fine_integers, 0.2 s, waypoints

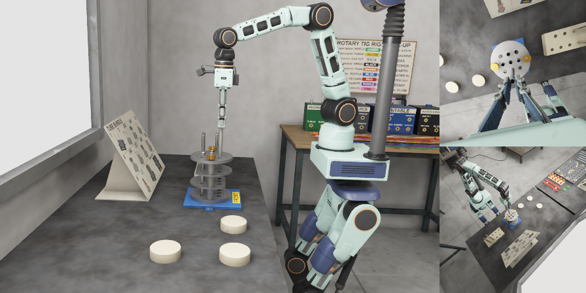R 479 162 1138, 0 -1 -100, 0 -100 1, 13. Base. Camera 476 1469 1360, 1 -97 -23, -100 -1 4
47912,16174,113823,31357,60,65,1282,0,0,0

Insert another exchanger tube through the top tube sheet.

47912,16174,109423,31367,57,103,4,8,21,0
